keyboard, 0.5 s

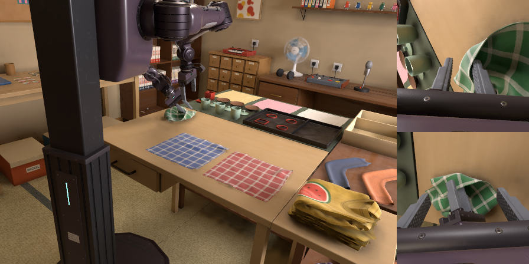R -23 400 1433, 12 98 16, -43 20 -88, 100. L -28 504 1480, 72 69 6, -69 72 -6, 30. Base. Camera 1332, 2 39 92, 100 -6 0

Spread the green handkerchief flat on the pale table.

L> d8 f9 x8
